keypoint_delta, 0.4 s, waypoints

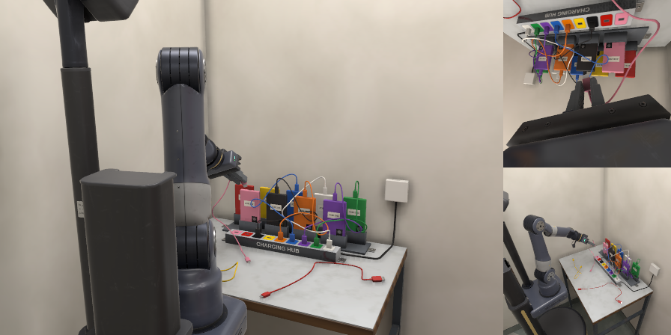R -38 351 1370, 56 61 56, -82 34 45, 15. Base. Camera 590, 0 22 97, 100 1 0

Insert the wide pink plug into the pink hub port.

R512595556428537525449513511 B500500500
